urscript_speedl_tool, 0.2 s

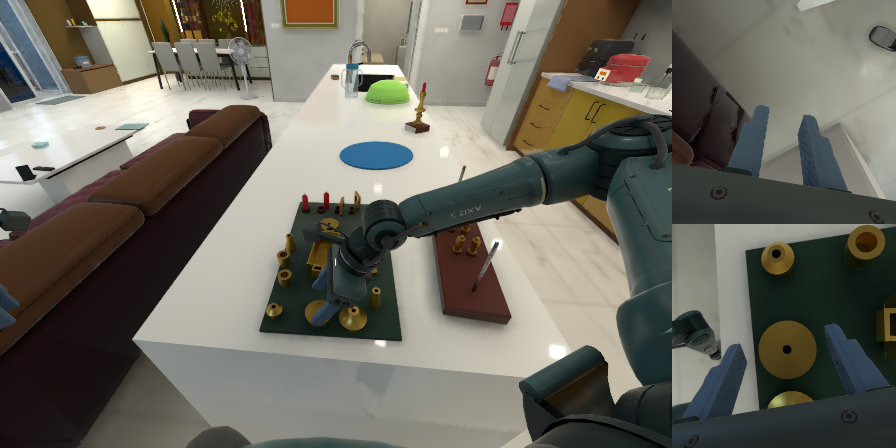R -33 426 307, -50 87 -2, -3 0 100, 67. L -522 365 243, -1 100 -1, 59 0 -80, 27. Base. Head -22 38. Camera 487, 0 62 79, 100 0 0

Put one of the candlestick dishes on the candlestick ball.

speedl(in_tool([-0.035, -0.006, 0.064, 0.00, 0.00, 0.00]), a=5) # right
rq_move(100) # right
speedl(in_tool([0.000, 0.000, 0.000, 0.00, 0.00, 0.00]), a=5) # left
rq_move(193) # left
set_base([0.000, 0.000, 0.00])
set_head([0.00, 0.00])
